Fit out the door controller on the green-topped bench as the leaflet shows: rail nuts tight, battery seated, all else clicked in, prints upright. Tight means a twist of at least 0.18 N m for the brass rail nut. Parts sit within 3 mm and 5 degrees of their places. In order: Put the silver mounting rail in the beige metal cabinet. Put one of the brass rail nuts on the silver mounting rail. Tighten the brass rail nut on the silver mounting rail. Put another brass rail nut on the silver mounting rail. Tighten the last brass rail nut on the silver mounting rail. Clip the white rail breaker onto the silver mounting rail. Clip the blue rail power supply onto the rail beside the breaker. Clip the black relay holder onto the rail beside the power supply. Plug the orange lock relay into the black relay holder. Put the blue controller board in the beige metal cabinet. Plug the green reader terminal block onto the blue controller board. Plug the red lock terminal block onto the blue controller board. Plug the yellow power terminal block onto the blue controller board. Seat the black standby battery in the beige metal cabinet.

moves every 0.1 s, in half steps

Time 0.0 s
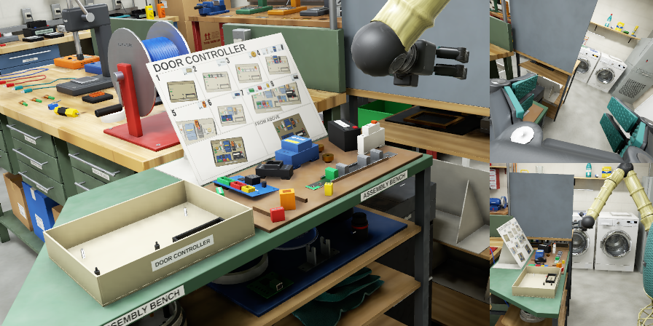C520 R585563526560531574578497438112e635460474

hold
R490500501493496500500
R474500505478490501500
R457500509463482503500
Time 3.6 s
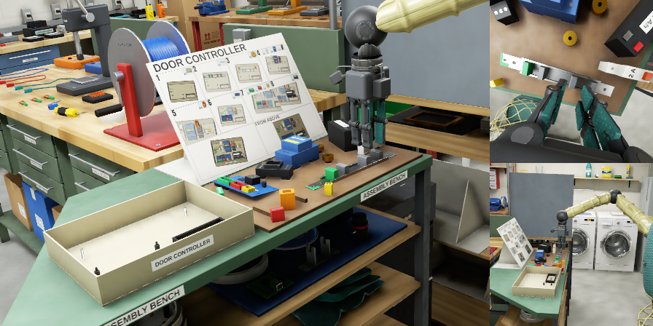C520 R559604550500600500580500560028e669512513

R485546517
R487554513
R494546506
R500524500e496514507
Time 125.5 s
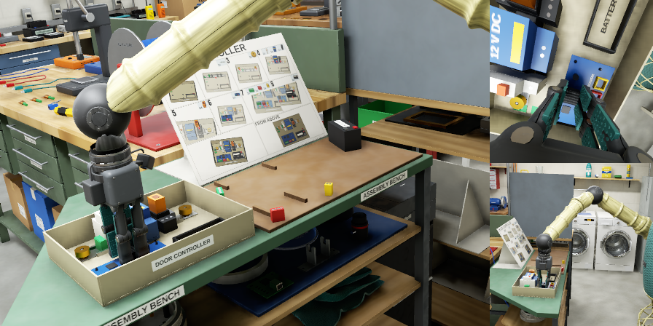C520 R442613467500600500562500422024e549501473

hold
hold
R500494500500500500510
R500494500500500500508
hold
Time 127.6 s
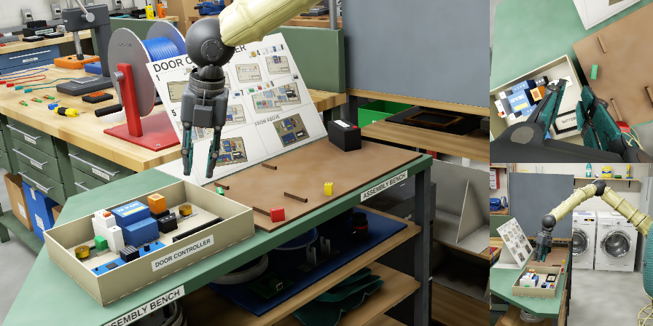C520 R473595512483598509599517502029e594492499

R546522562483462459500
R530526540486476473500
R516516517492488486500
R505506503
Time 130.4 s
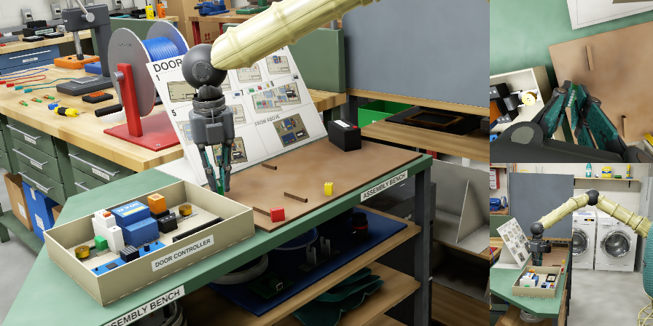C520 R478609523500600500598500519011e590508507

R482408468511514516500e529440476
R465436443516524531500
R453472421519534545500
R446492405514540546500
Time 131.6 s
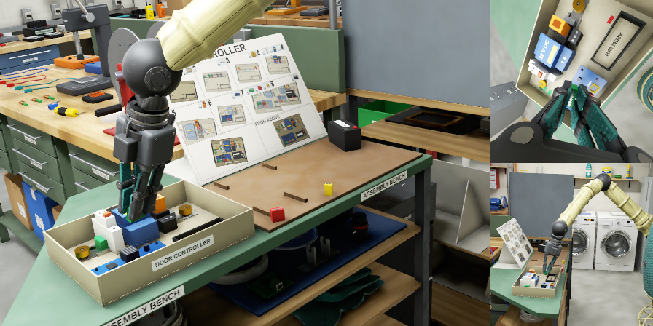C520 R447595466477597511573524436011e566483472

R455524409474538455500e392568461
R471538437484524469500e420560474
R488550474494510487500
R502546497
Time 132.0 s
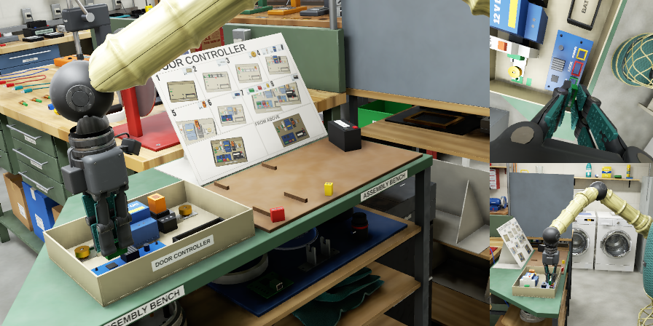C520 R441603452501600500562500422011e549495467

R503528502
R500514500
R500506500
hold
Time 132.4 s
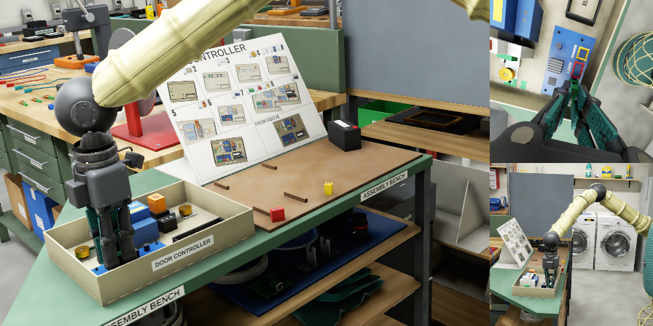C520 R441607452501600500562500422011e547496467

hold
R500500500
R500504500
R500510500499500502500
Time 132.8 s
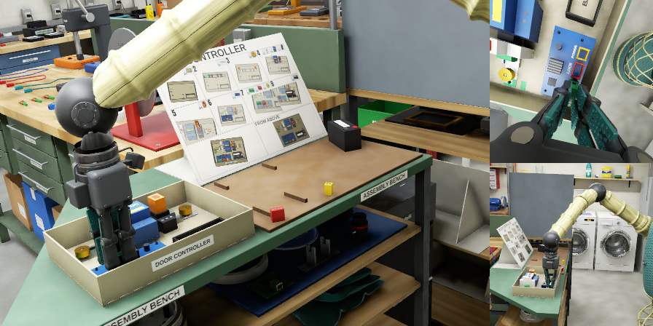C520 R441607453500600500562500422011e547496467

R500514500
R500516500
R500514500
R500508500
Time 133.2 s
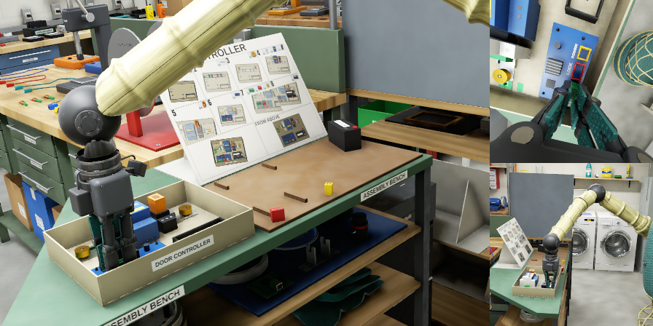C520 R441611453500600500562500422011e547498468

hold
R500502500
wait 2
R500508500
R500516500
R500522500
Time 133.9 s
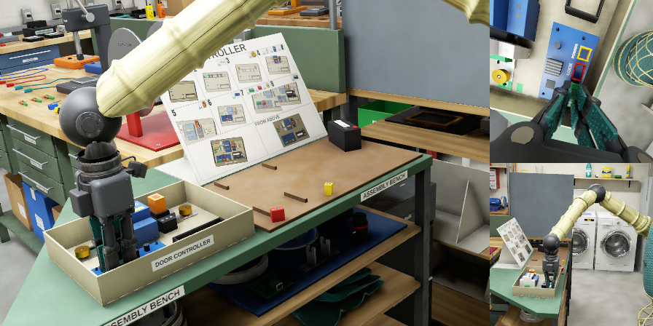C520 R441611453499600500562500422011e547498468

R500528500
R500528500
hold
R500520500
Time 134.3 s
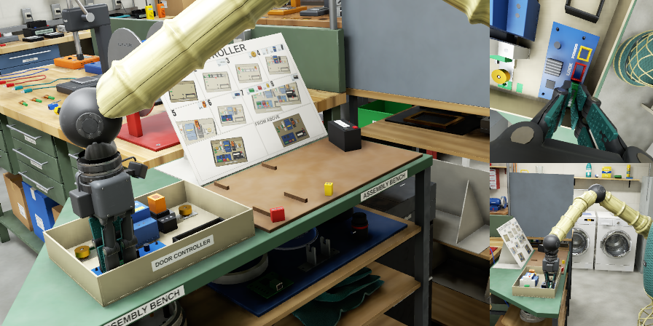C520 R441611453499600500562500422011e546498467

R500510500
R500504500
R500498500
R500496500
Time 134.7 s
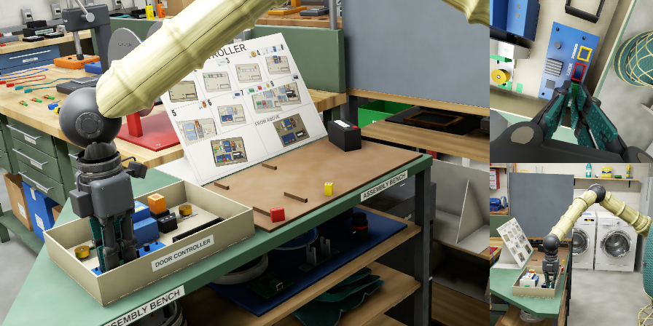C520 R441611453500600500562500422011e547498467

hold
hold
R500496500500500500510
R500496500500500500507
hold
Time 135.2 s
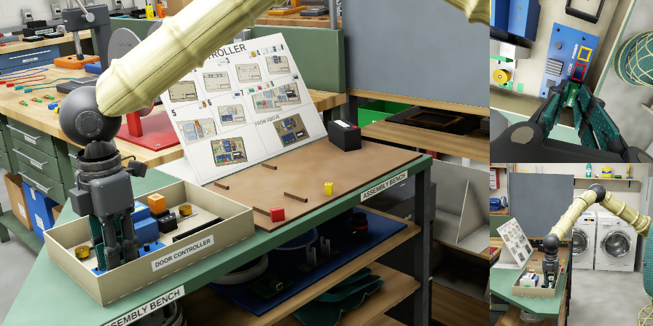C520 R441611453499600500562500422019e547497467

hold
hold
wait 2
R501476498
R505450503501500503500e522476502
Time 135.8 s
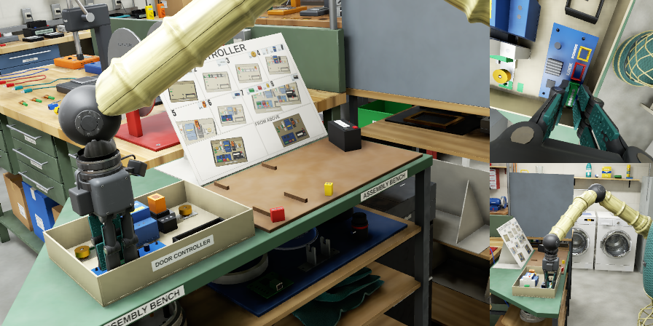C520 R441610453500600500562500422019e547497467

R526438519506504518500e559442508
R552448537512510533503e593410506
R573464553515512544500e609394492
R585482557515514547504e605394471
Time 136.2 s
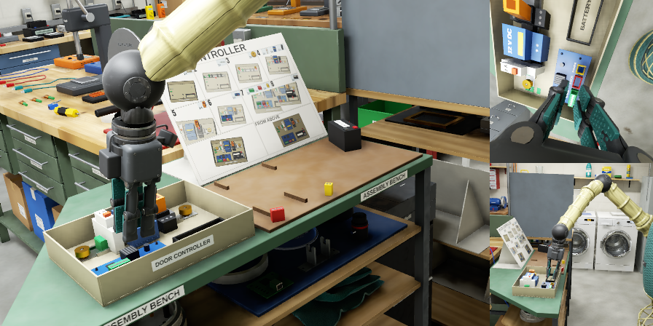C520 R450598460478597508555519419022e565479467

R591494561511516535500
R596496565505516522500
R599498568500516507500
R600500567496516495504
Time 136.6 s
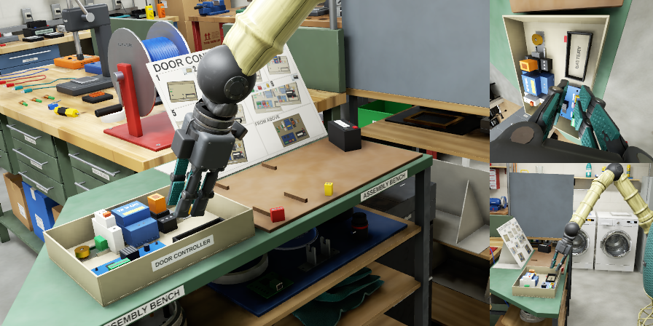C520 R468597472462591516542533415023e582464461

R600506567490516482500
R598508566485516472500e577530592
R596510562479516461500e567548601
R588512555475514456500
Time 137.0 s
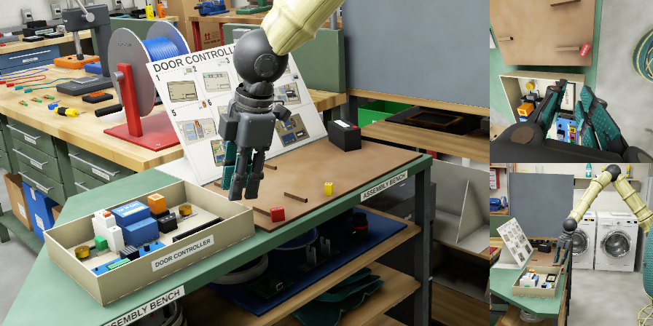C520 R493599488480598510534517407027e599468477

R565518540478510463500
R537522523487506475500
R517514511495504485500
hold
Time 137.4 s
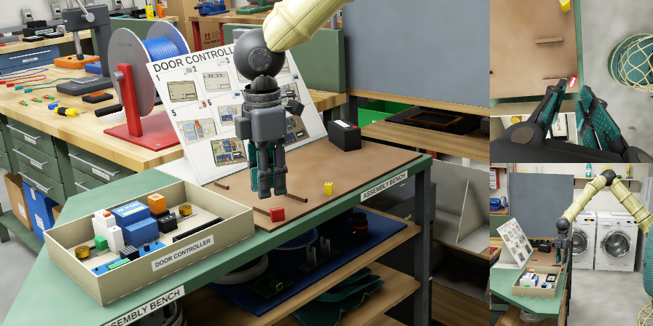C520 R503602494499600500530500405027e601475486

hold
hold
R513526506500506500500
R525550509500514500500
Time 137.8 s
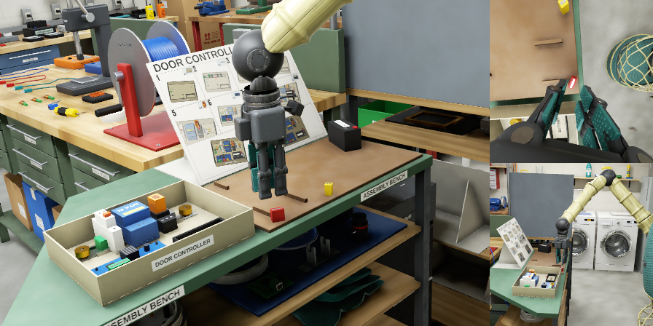C520 R504604494500600500528500404027e600475486

R519558507
R508550503500504500500
R503530499
R500508500500502500500
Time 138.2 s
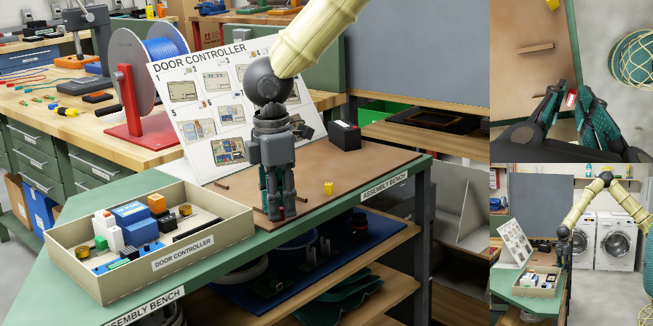C520 R506615495500600500524500403027e597478487

R500498500
R500498500500500500474
hold
hold
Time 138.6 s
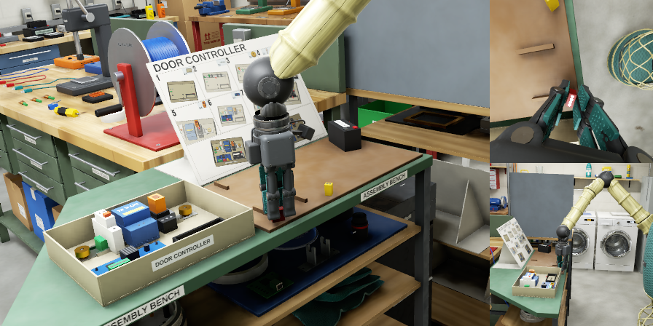C520 R506614495500600500523500403012e597478487

R501500498
hold
hold
R498474499e516494501
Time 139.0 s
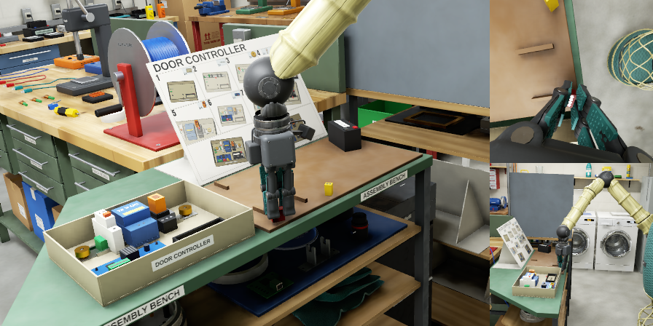C520 R507614495500600500523500403011e597478487

R497446498502500501500e528482494
R480426487507496511500
R458424474512490522500
R429448458520484532500
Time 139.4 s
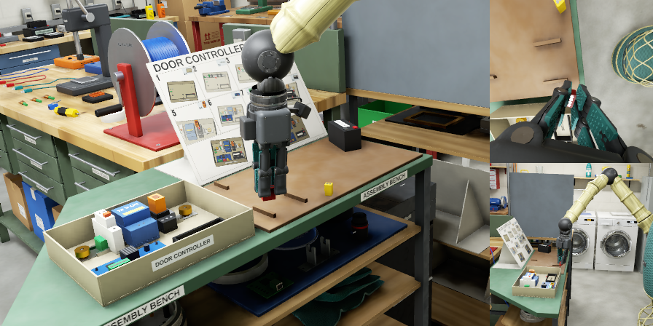C520 R503603494494600503525505403011e602471482

R409478446526480537500
R400494438522478533500e431466417
R397494434515478521500e429488440
R398494437506478509500
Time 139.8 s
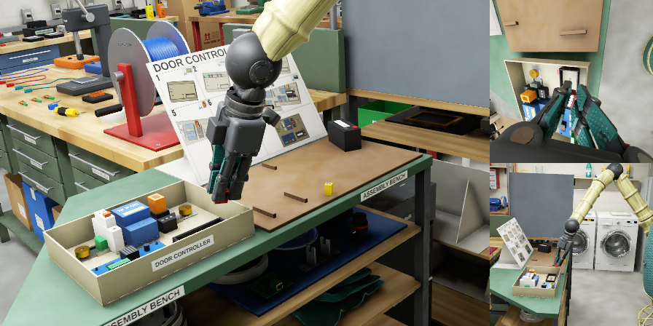C520 R481597480469594517537528411011e590464467

R400496438500478496500
R400498438494478480500
R403500437489478465500
R411514442484480457500
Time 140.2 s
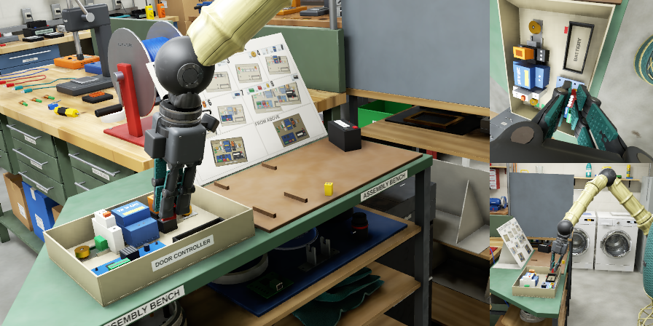C520 R460596467481598509554518418011e573476470

R426528449483484459500e392602518
R458540469487490475500e427576511
R487544490495496492500e466540505
R503536499
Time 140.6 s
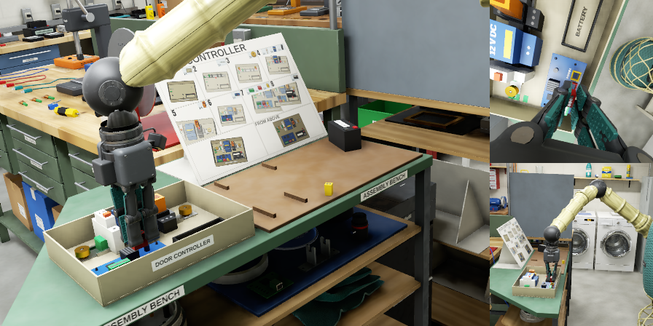C520 R449604460500600500563499422011e556492473

R502526501
hold
R500504500
hold
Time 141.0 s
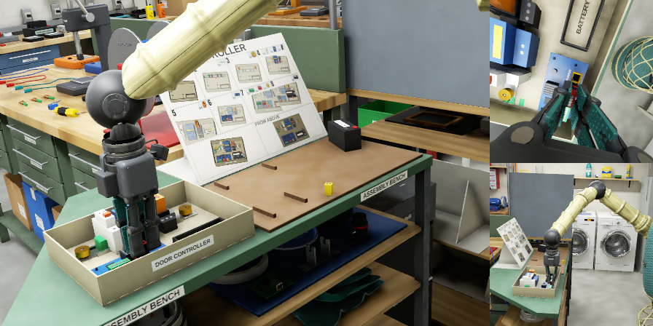C520 R449607460500600500563500422011e555493473

hold
R500502500
R501504498
R501508498
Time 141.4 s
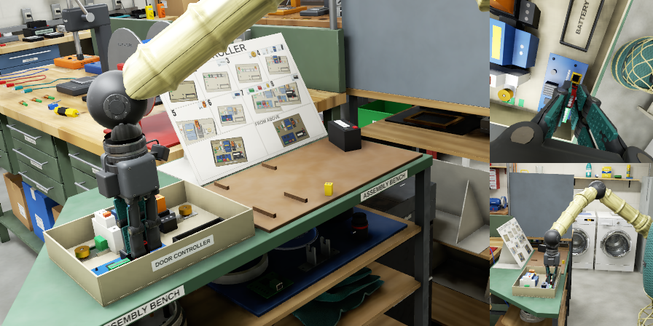C520 R450608460500600500563500422011e555493473

R501512498
R500516500
R500516500
R500510500
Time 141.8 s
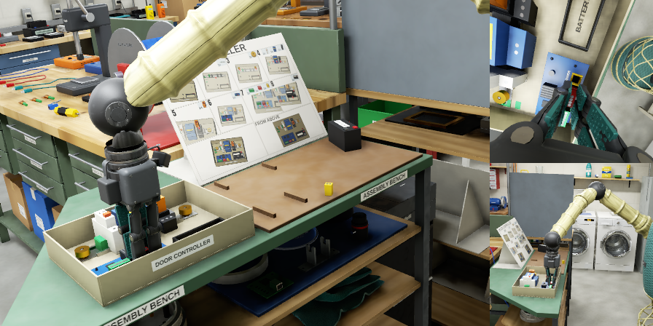C520 R450611460500600500563500422011e554495473

hold
hold
R500508500
R500514500
R500522500
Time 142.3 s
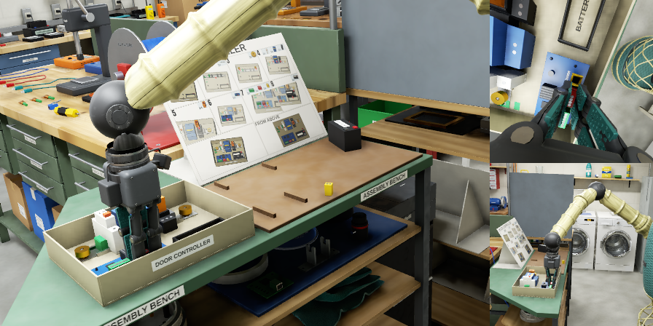C520 R450611460499600500563500422011e554495473

R500526500
R500526500
hold
R500518500
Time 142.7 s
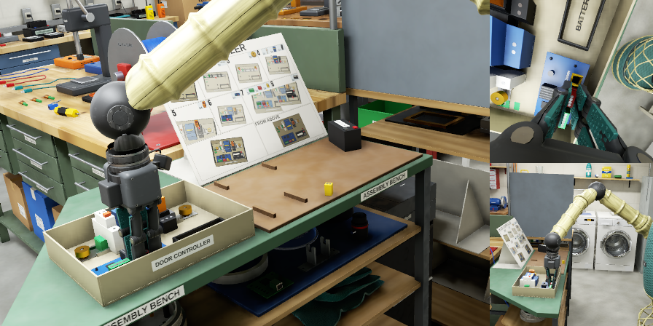C520 R450611460499600500563500422011e554495473

R500508500
R500502500
R500496500
R500494500
hold
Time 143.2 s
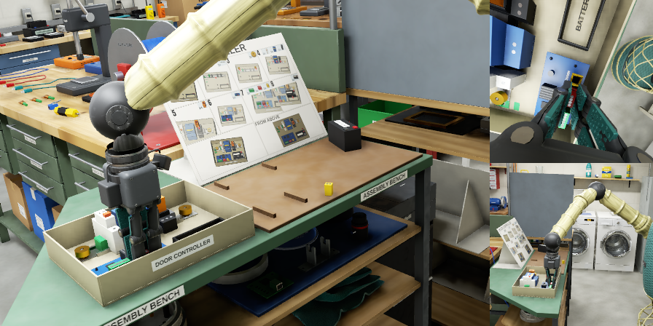C520 R450611460500600500563500422011e554495473

hold
R500494500500500500510
R500494500500500500507
hold
hold
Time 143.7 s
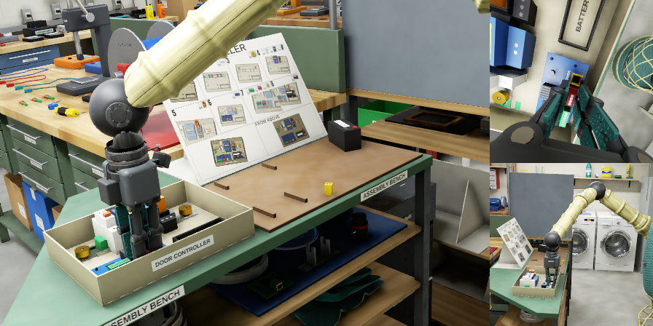C520 R450610460499600500563500422019e554494473

hold
hold
hold
R502472501
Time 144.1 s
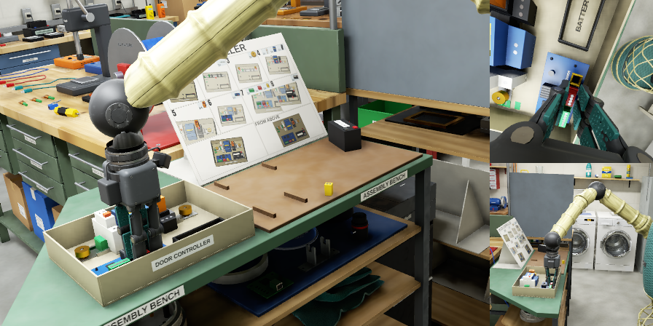C520 R450610460500600500563500422019e554494473

R507446507501502503500e528470501
R534438528508514517500e564436502
R564450552515526533503e599408496
R583466571514534542500e613396481
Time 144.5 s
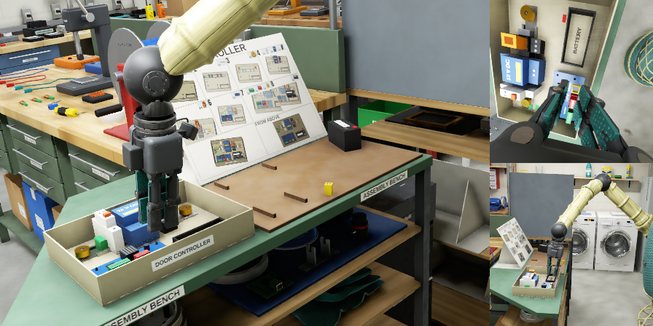C520 R459599468484598508550515415022e567481472

R592484579510538544500e602402457
R596496581507540535500e580416446
R597498579503540525500e560434448
R597496582498540515500e553452464
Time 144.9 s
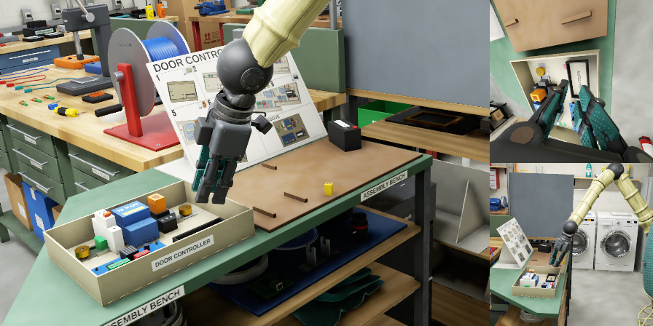C520 R480598485464591520518527406022e585463463

R599498580494538506503e552470488
R597502582489538498500
R599504580484540492505
R600506581479540485500
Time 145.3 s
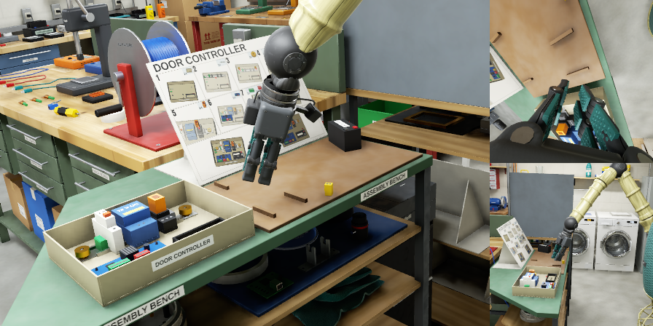C520 R501598503472594520490518402022e599460466

R600508581473540479506
R597510579470540472500e569542583
R591510570470536469500
R569516552476528474500
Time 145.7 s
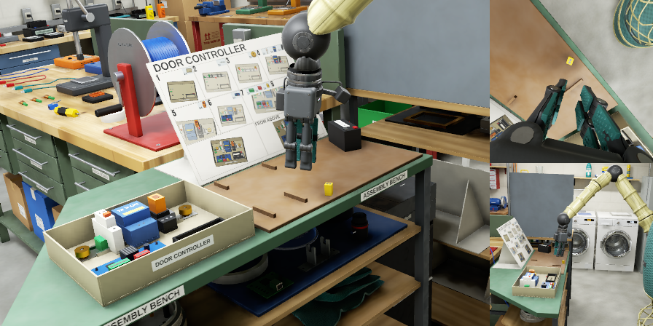C520 R522600519493600504464502407028e614468482

R543520534484518481500
R519514514493508489500
R504504505499502494500
hold
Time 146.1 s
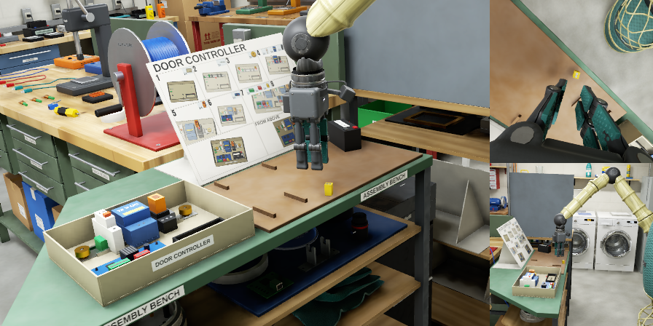C520 R526602522500600500459500409028e614471486

hold
hold
hold
R511526493
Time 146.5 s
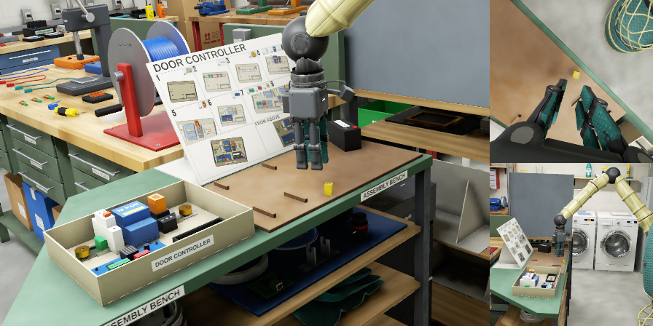C520 R526603522500600500459500409028e614471486

R522550488
R518560490
R509550496500498500500e488518516
R502528497e494514513
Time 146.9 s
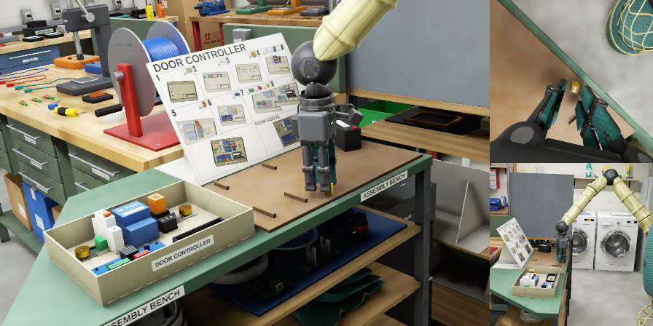C520 R529614520500600500460500408028e611474488

hold
hold
R500498500500500500473
R500500500
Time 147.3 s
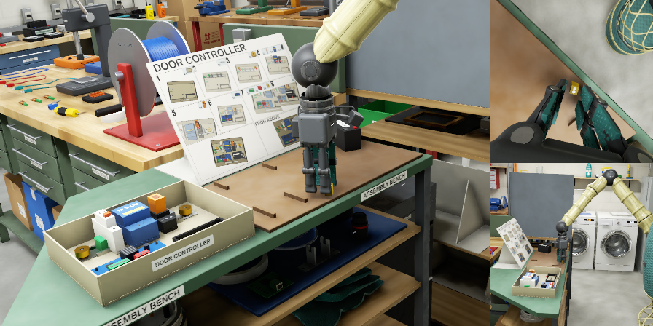C520 R529614520500600500460500408023e611474489

hold
hold
hold
hold
hold
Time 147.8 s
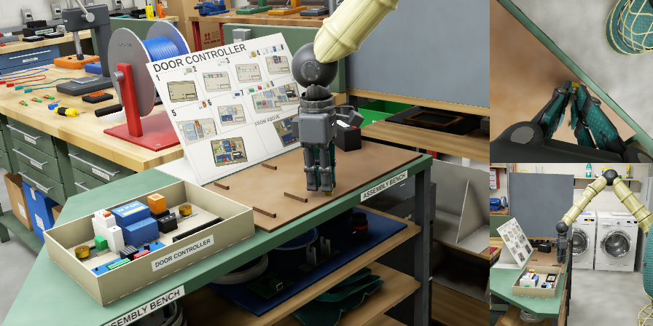C520 R529615520500600500460500408011e611474489

Re516512517
Re532524532
Re540532539
Re541534540
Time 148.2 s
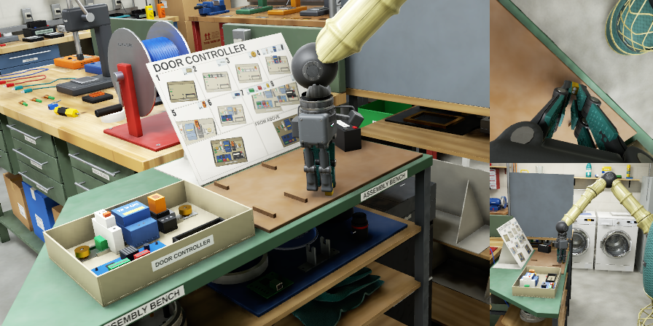C520 R529614520500600500460500408011e617478494

Re541538540
Re540540539
Re540544539
R500496500e538538533
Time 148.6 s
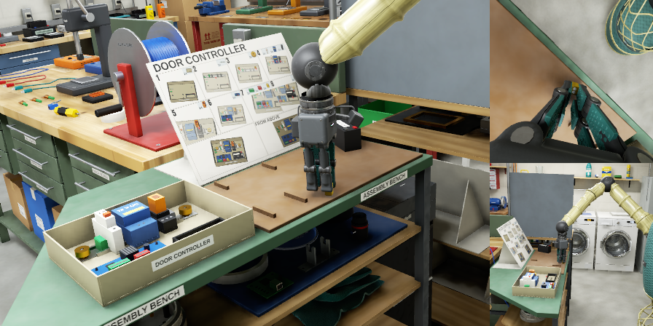C520 R529614520500600500460500408011e625487502

R500472500e531514515
R496446495502504501500e524486491
R480424483506516509500e517460468
R460422470511530516500e503440450
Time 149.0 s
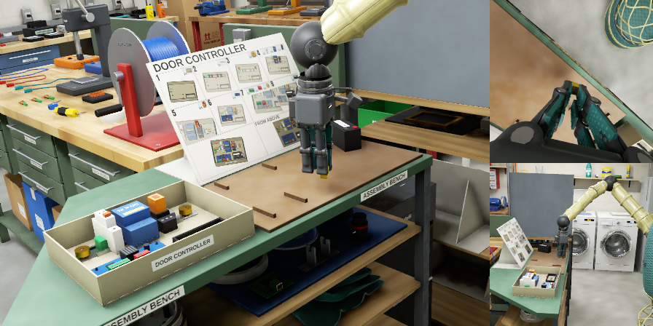C520 R526602518496600503452501412011e631485501

R439446458516546527500e476428436
R428478448517556534500e444422420
R427492447509556534500e426426414
R429494447503554533500e418434409
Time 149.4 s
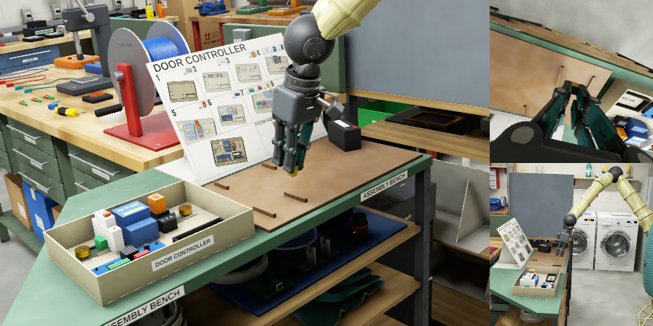C520 R511597507478596518422494437011e620469485

R428494446497556531500
R417496437489562533500
R405498429481570531500
R401500424474572524500e395486418
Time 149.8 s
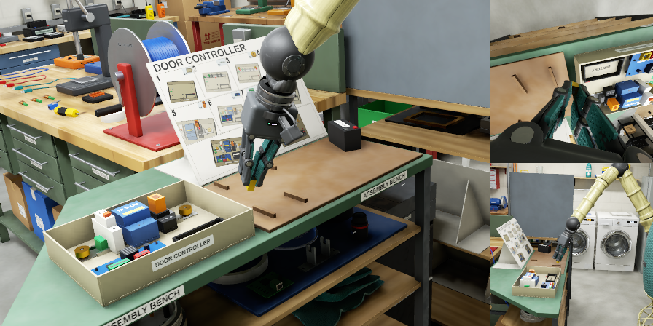C520 R493596494467592523406471483011e597458462

R403500425466572517500e413506451
R406500428462574507500e420520469
R406500428461572495500
R409498430464570482500
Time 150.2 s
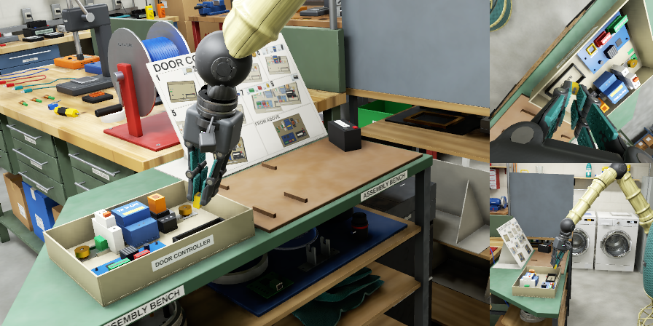C520 R473596478477596514413474542011e578462453

R420504436466566474500
R426514440473562471500e401556478
R441528451478550475500
R467542473488528485500
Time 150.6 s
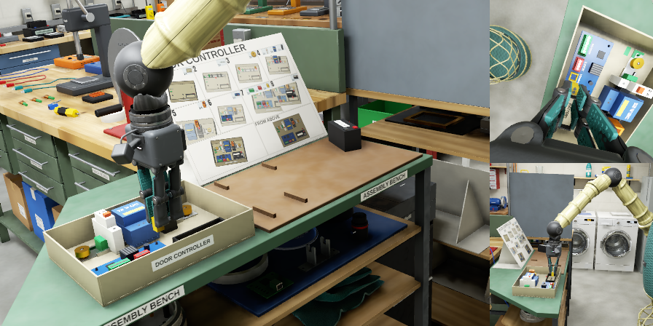C520 R458600467500600500436500577011e558473449

R491546492
R502534501
R502522501
R500510500
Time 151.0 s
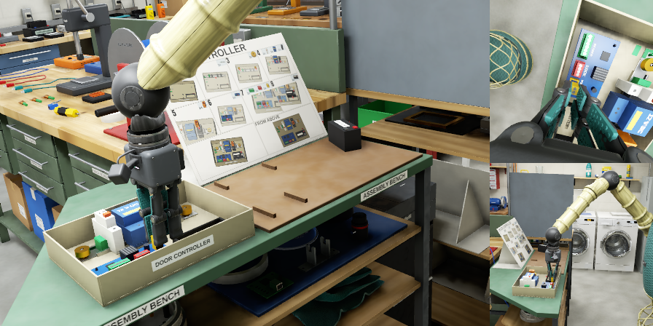C520 R458607466500600500437500578011e553477449

hold
hold
hold
R500502500
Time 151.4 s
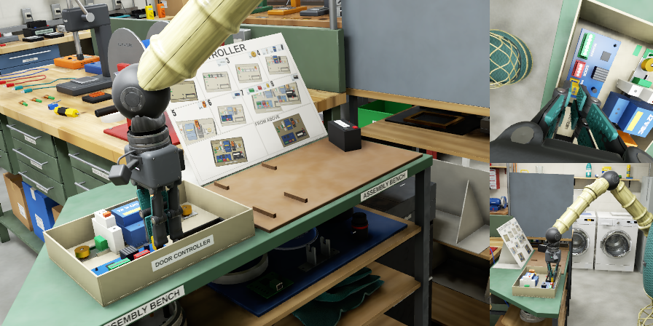C520 R458607466500600500437500578011e553477449

R503506499
R503510499
R500514500
R498516499
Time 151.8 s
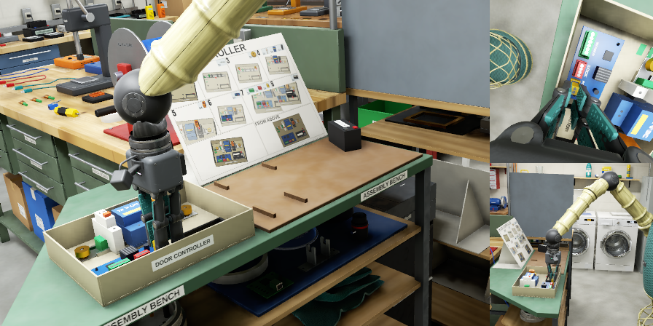C520 R458609466500600500437500578011e552478449

R500516500
hold
R501504498
hold
